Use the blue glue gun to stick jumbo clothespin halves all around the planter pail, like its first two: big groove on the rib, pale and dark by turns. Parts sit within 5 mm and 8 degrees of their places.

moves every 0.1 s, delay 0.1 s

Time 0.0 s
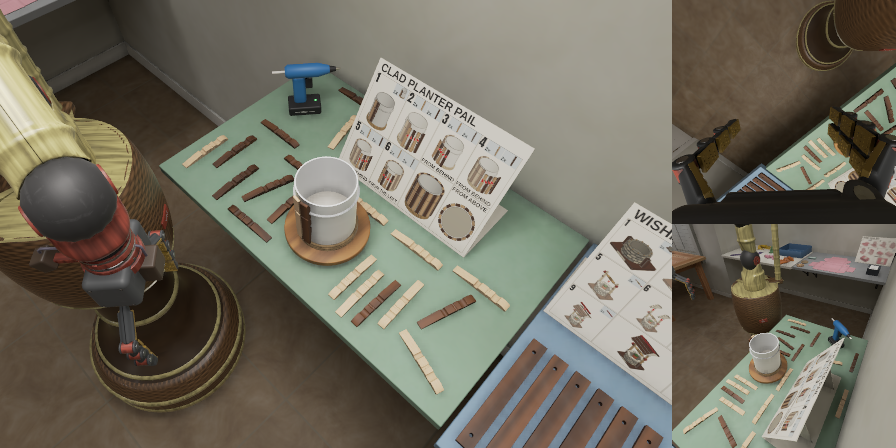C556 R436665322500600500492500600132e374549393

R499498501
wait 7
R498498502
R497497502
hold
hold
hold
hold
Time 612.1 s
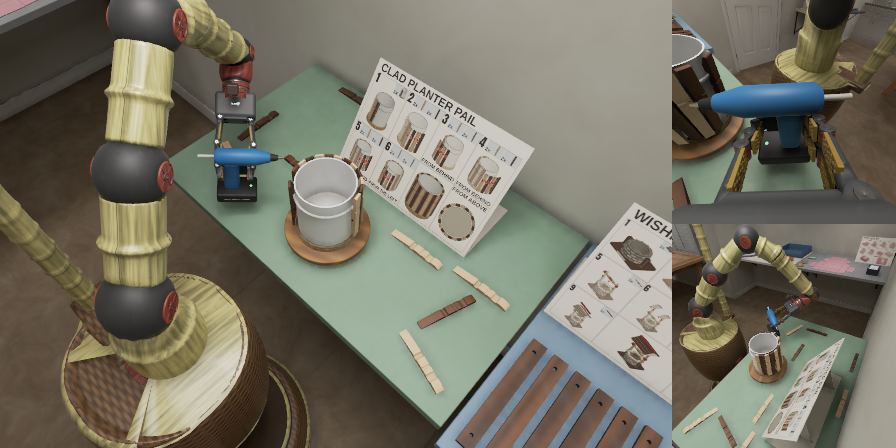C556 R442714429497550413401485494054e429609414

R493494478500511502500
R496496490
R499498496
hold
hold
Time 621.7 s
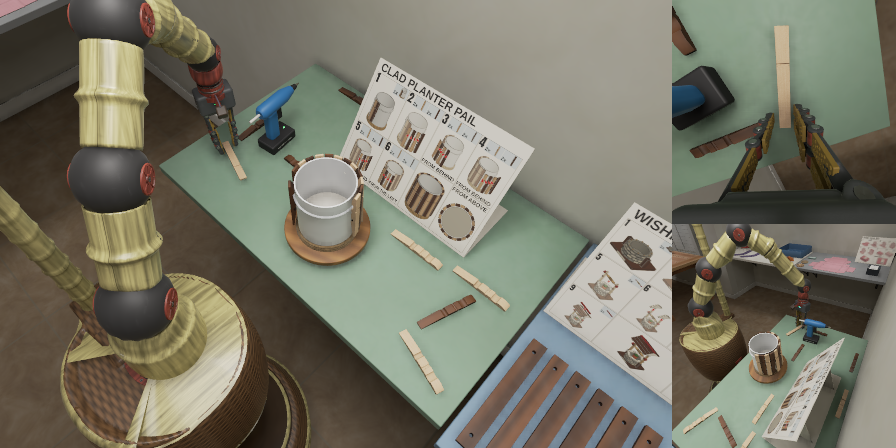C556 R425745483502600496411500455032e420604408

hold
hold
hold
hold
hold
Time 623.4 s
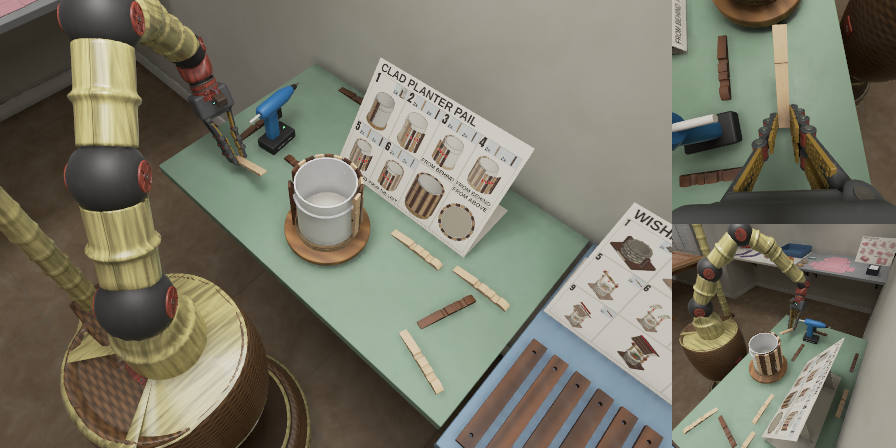C556 R435737465529590467425500434018e416605409

R529495451478481473500
R529494452479481471500
R529494453481481470500
R529495453484481469500
R528495454486481469500
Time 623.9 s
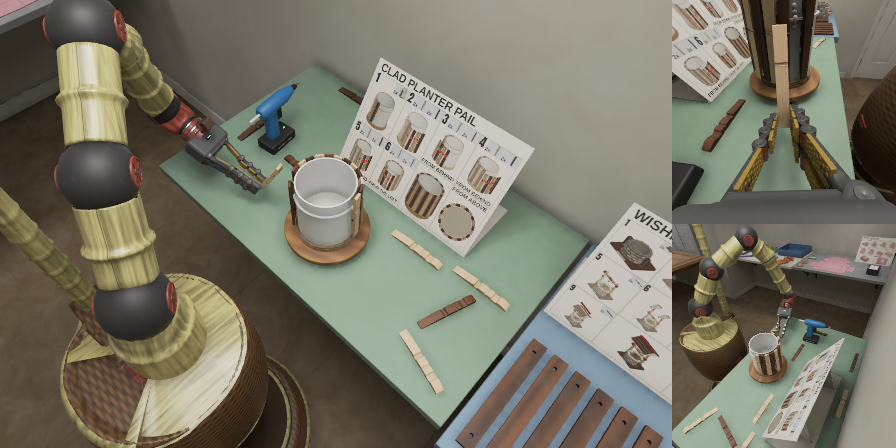C556 R450735440577548457451500413018e405613415

R528495459489483472500
R527496466492486477500
R523497477496491486500
R517498487498496493500
R509498494
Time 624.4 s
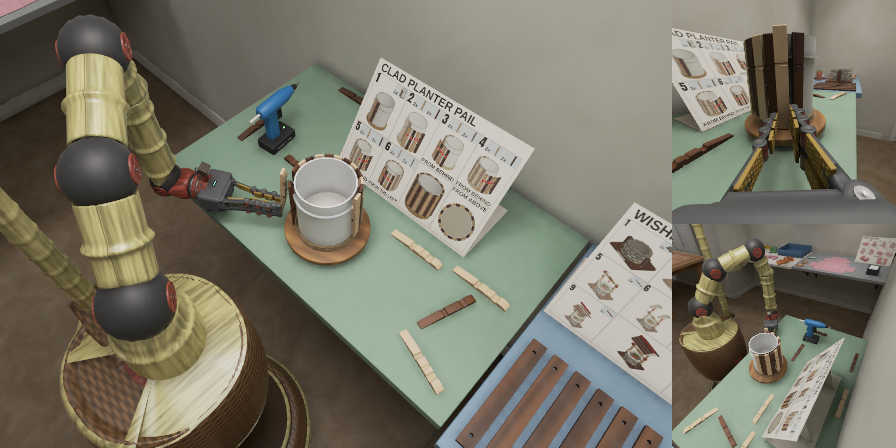C556 R465733421597503477477500403018e400628422

R502499497500500499500
hold
hold
R503500497
R505501495500499500500
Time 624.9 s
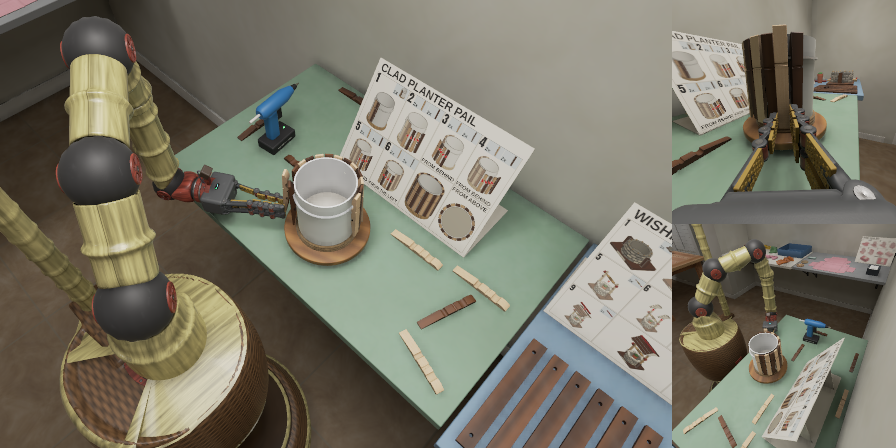C556 R466734420597501477477500403018e401629423

R506501495
R505500496
R504499497
Re500499509
R502498498
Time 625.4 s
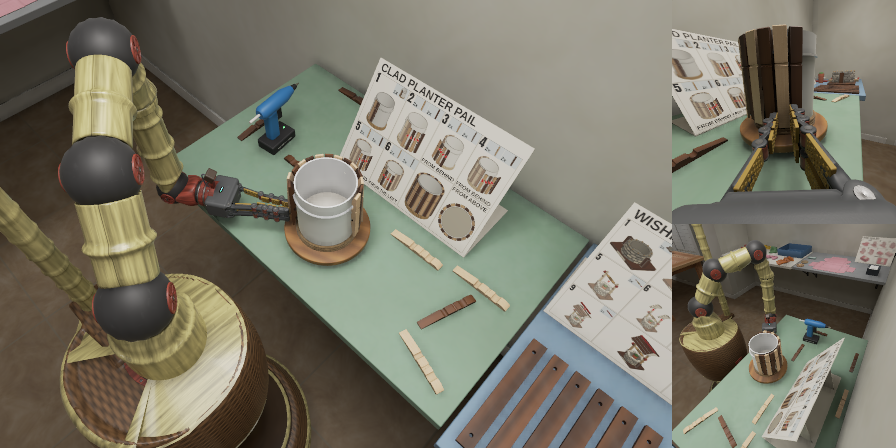C556 R469734419597501478478500403018e403630424

hold
R502499498
Re499500505
R501499498
R501498499
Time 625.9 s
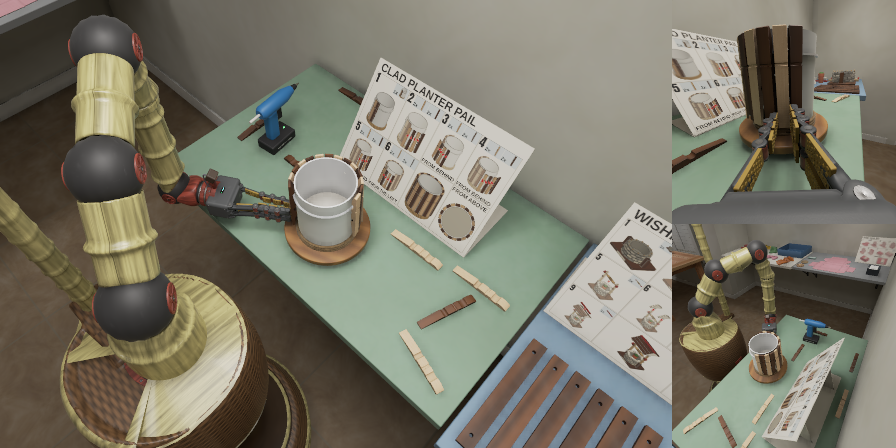C556 R470734419597501478478500403018e404629425

R501498499
R501498499
hold
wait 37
R501499498500499500509
hold
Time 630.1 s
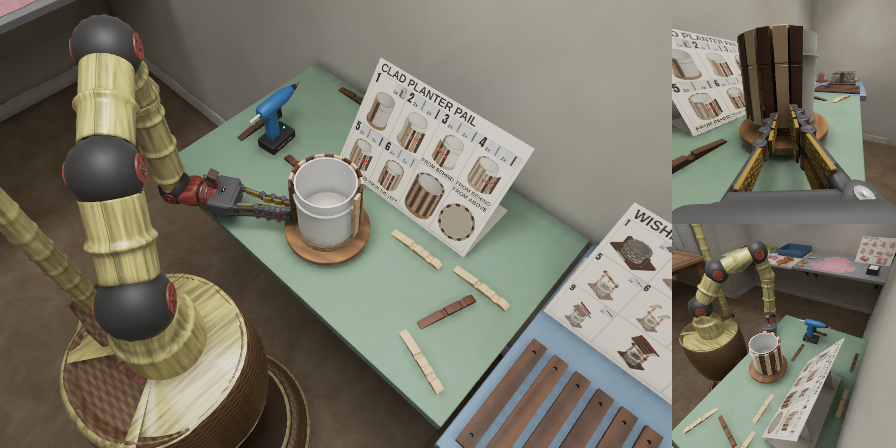C556 R470734419597501478478500403018e404629425

hold
hold
hold
R500498499
R498498499
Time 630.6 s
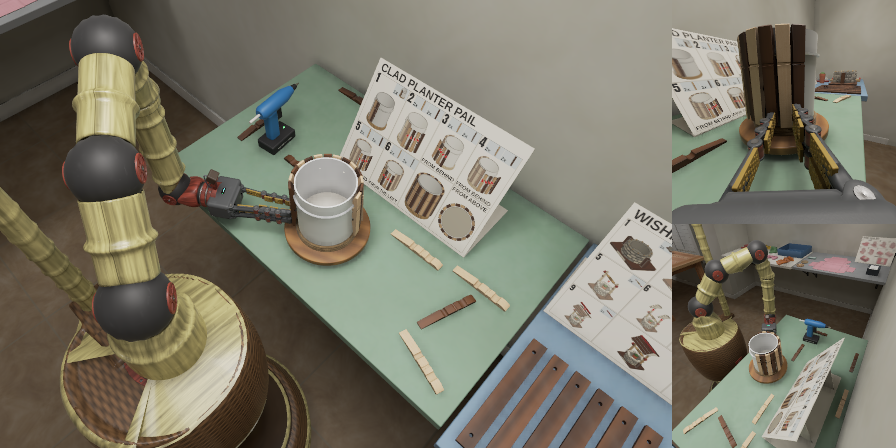C556 R470735418598501478478500402028e404630425

R496498500
R489498501
R481498503
R477498504
R478498504
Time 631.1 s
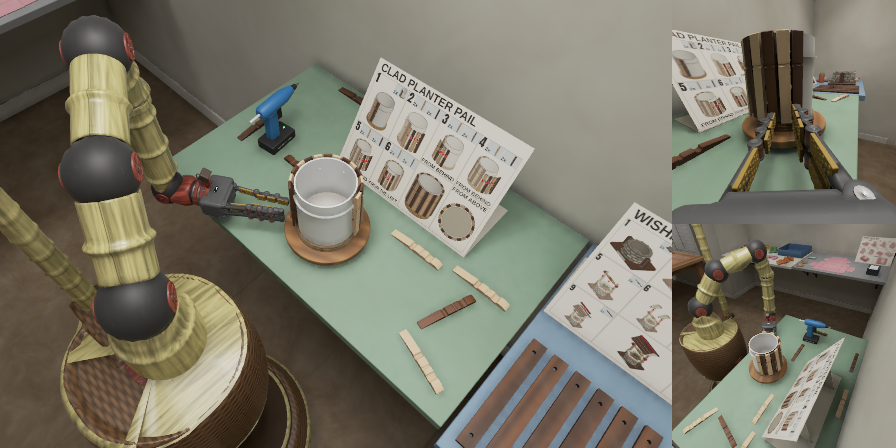C556 R466734419598501479479500402028e400629425

R485498502
hold
hold
R501499499
hold
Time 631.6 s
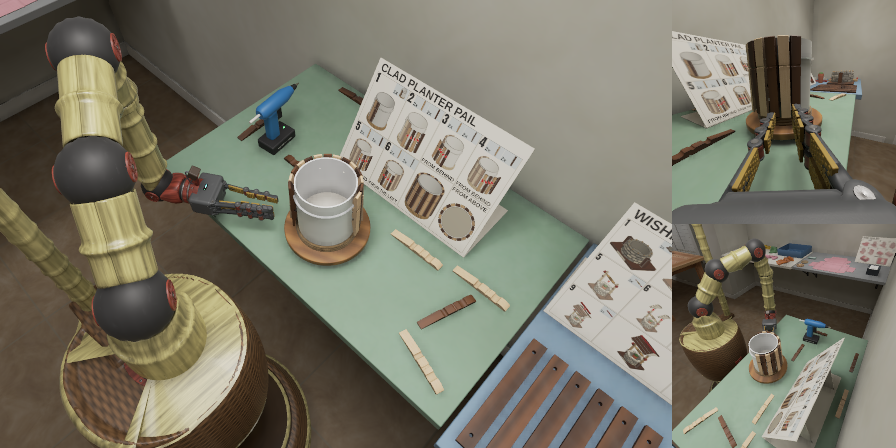C556 R460734421598501478478500402028e395629424

R499494496501502503472
R499487492502504507500
R498475485504508513500
R498464477507513520500
R497456473509516524500
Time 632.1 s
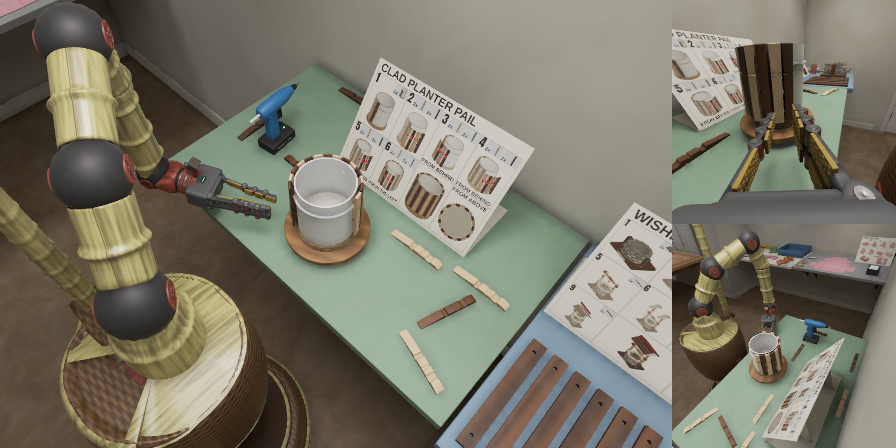C556 R459728417595515471471500404026e397619417

R496452471511518525500
R495452472512518526500
R498452474515520527500
R503453476518522528500
R511463485521522527500
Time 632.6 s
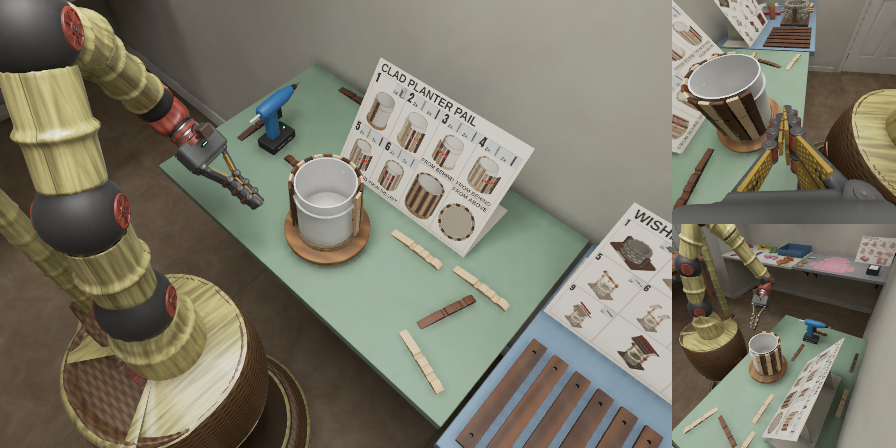C556 R457706405569558456446501416000e414583371

R519476495523521525500
R524484502523520523500
R526488506524519520500
R527490507526519517500
R525496506524517514500
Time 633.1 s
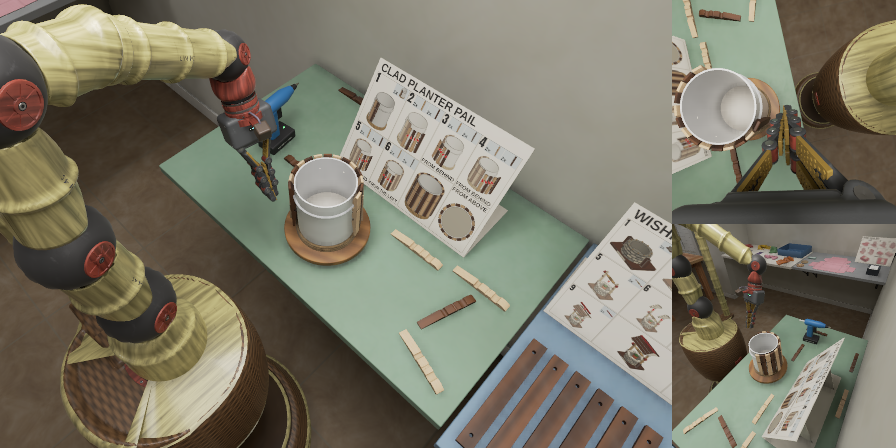C556 R468694403515596477417499444000e418576339

R520504504519514510500
R512513503512510505500
R504517503506507501500
R498515503501506499500
R496509504500507499500
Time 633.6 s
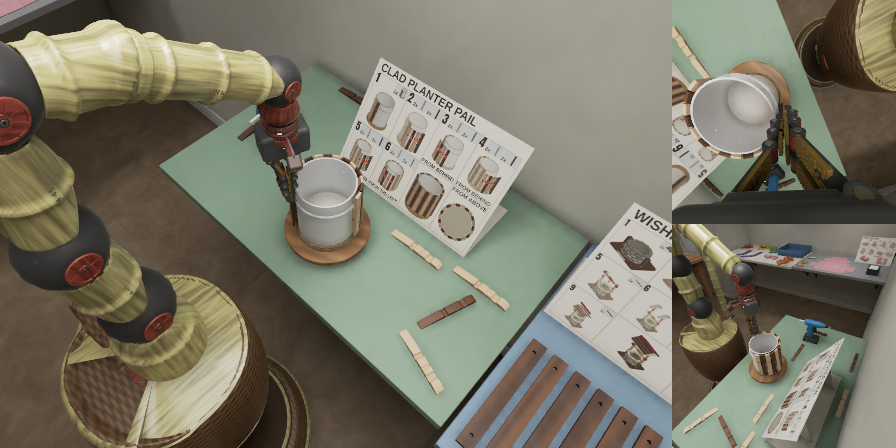C556 R476699406499600500407500463000e417576337

R497503505500509500500
R498500505500510500500
R498498507500512500500
R498498510500515500500
R498499512501517500500
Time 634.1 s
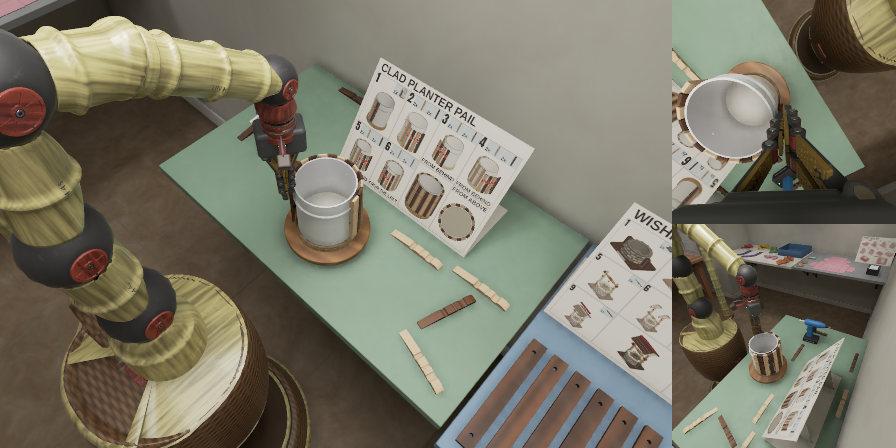C556 R475700410500600500402500481000e419576340

R499499512501518500500
R499499512500518500500
R500498512500518500500
R501498510500516500500
R502498508501513500500
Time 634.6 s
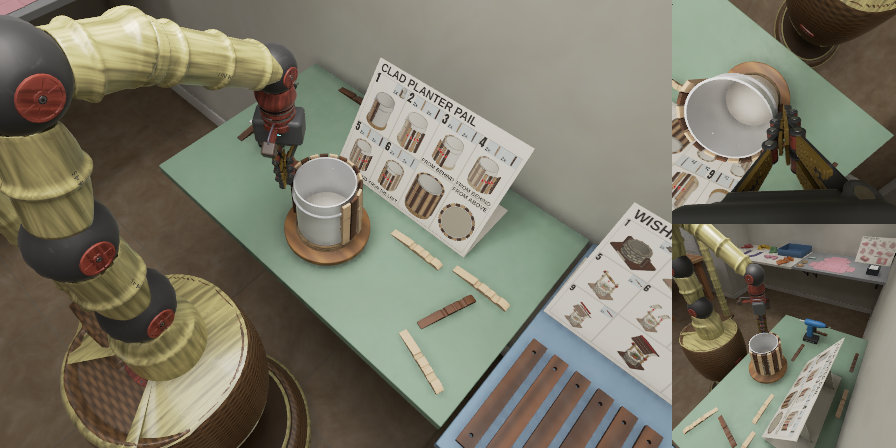C556 R474701417500600499401500513000e422577344

R501499505501510500500
R501499503501506500500
R500497500
R500495498500501500500
R500488497
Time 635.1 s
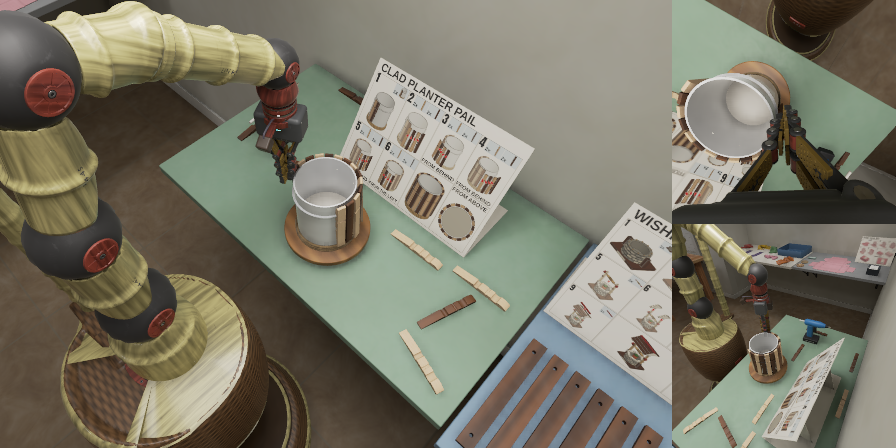C556 R475700419500600500403500526000e423577346

R501479498
R507471502
R517467507
R528466515
R537468521
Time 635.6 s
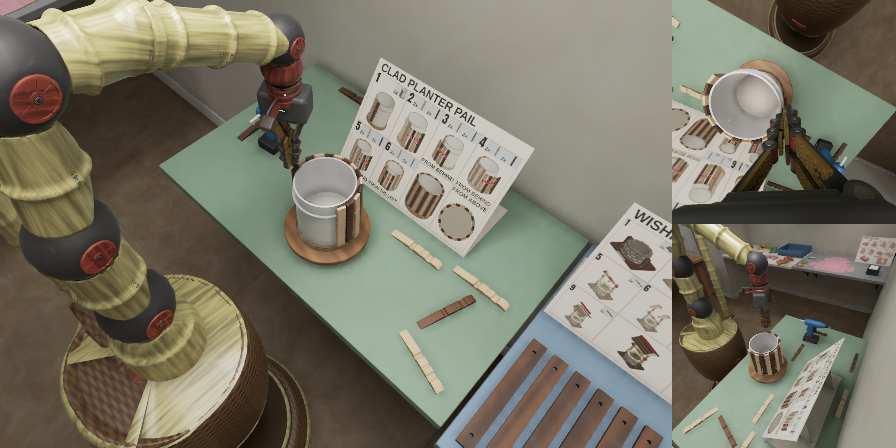C556 R479688421500600500403500526000e422577343

R541471524
R542472523
R535476518
R524483512
R513490506
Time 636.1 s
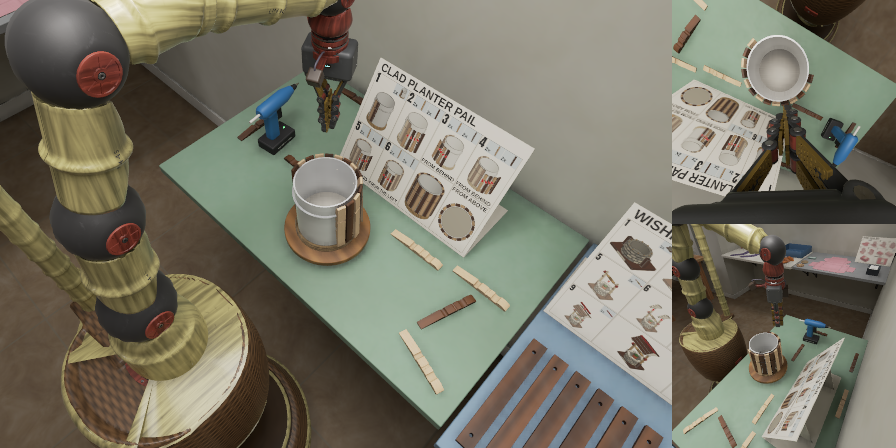C556 R499674433499600500403499526000e432579355

R505495502
hold
hold
hold
hold
R501500507501506502500
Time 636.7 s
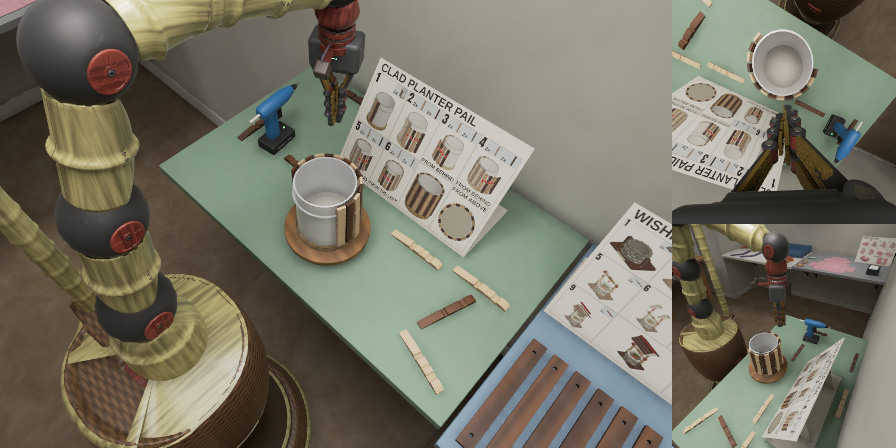C556 R501672434500600500403500526000e434579357

R502501518502514504500
R503502536504525507500
R503503550506535510500
R504504558509541511500
R504505561511543510500
